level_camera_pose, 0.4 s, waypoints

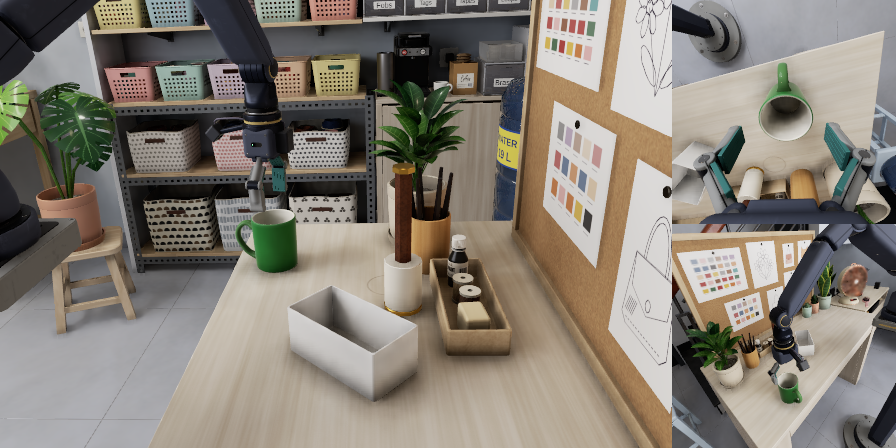R -130 327 916, 0 100 -1, 25 1 97, 96. Camera 454, -2 38 92, 100 4 0
R467582479500600499525501597096

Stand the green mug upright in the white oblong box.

R468594479500600500525500597066
